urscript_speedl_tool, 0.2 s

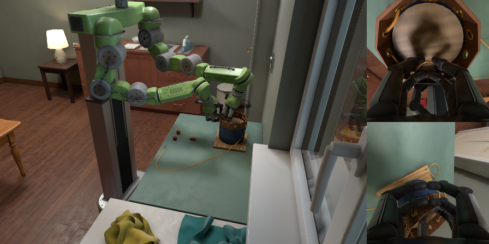R 184 715 1326, 41 85 35, 44 -51 74, 0, tips 18 -8 130, 18 5 130, -18 9 130, -18 -8 130. L 230 704 1293, -24 96 13, -49 -1 -87, 12, tips 19 14 146, 18 -13 146, -18 -10 145, -18 8 144. Base. Camera 1638, 0 49 87, 100 0 0

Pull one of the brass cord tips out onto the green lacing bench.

speedl(in_tool([0.000, 0.000, 0.000, 0.00, 0.00, 0.00]), a=5) # right
rq_move(255) # right
set_thumb([0.000, 0.000, 0.000]) # right
set_index([0.000, 0.000, 0.000]) # right
set_middle([0.000, 0.000, 0.000]) # right
set_ring([0.000, 0.000, 0.000]) # right
speedl(in_tool([0.000, 0.000, 0.000, 0.00, 0.00, 0.00]), a=5) # left
rq_move(224) # left
set_thumb([0.000, 0.000, 0.000]) # left
set_index([0.000, -0.006, -0.001]) # left
set_middle([0.000, -0.007, 0.004]) # left
set_ring([0.000, 0.012, 0.006]) # left
set_base([0.000, 0.000, 0.00])
